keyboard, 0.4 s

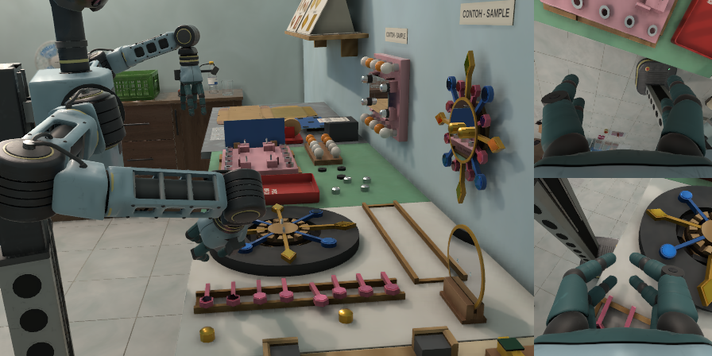R -124 407 916, -34 66 67, 89 0 46, 17, tips 19 -16 131, 19 16 131, -19 17 131, -19 -17 131. L -244 260 1648, 0 100 0, 34 0 -94, 112, tips 19 66 131, 19 -66 131, -19 -66 131, -19 66 131. Base. Camera 488, -1 29 96, 100 4 0

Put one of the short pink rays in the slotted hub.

R> a5 f14 s43 k11 e16 l3 x1 L> a1
